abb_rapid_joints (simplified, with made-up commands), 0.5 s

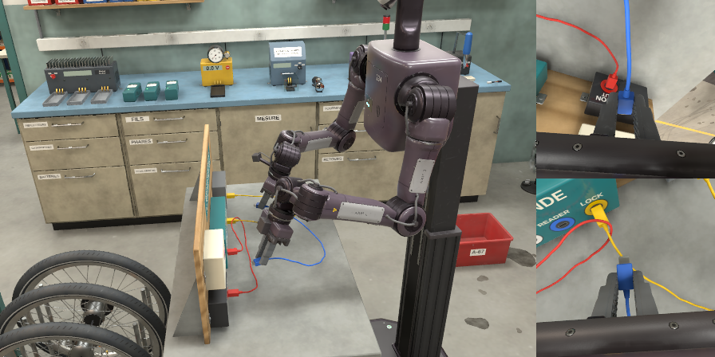R joints 12 13 -33 104 -48 -96 106, 467 -89 129, 38 -19 -91, -44 -90 1, 17. L joints 8 7 8 105 -70 -86 76, 519 252 160, 41 10 -91, -22 97 0, 17. Torso joints 925. Base. Camera 654 1340 974, -13 -88 -46, -99 16 -3
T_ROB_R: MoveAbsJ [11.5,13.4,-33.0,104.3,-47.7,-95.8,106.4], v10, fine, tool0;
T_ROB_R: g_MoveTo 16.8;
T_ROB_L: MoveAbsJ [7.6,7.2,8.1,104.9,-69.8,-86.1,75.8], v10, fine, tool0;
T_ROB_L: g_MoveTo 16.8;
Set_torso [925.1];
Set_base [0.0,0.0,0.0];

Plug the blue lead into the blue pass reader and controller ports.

T_ROB_R: MoveAbsJ [29.9,16.9,-50.3,84.8,-45.4,-72.0,100.7], v200, fine, tool0;
T_ROB_R: g_MoveTo 0.0;
T_ROB_L: MoveAbsJ [16.4,-3.6,19.6,98.3,-70.2,-89.5,47.6], v100, fine, tool0;
T_ROB_L: g_MoveTo 0.0;
Set_base [0.0,-0.1,0.0];
